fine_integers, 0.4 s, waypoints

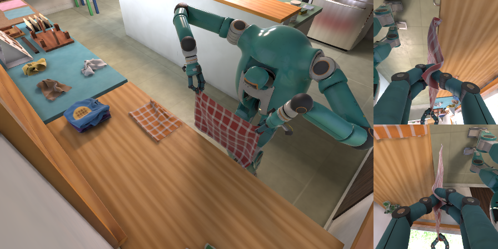R 376 -182 1022, 13 44 -89, -99 1 -14, 0, tips 0 -2 142, 12 6 145, -12 6 145. L 377 184 1023, 14 -44 -89, 99 3 14, 0, tips 0 2 141, 12 -5 144, -12 -6 145. Base. Camera 1030 430 1761, -46 -49 -74, -73 69 0
37552,-18208,102246,-19308,18950,3102,0,0,-218,14192,1152,598,14523,-1152,584,14511,37657,18350,102270,19051,19086,-3106,0,0,185,14132,1151,-535,14412,-1152,-593,14501,0,0,0

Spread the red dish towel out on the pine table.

37800,-18187,96677,-19318,18945,3101,0,0,1866,12872,1151,-1245,13503,-1152,-1268,13476,37881,18332,96578,19068,19129,-3181,5,0,-1749,12876,1151,1185,13485,-1152,1235,13528,14,20,0
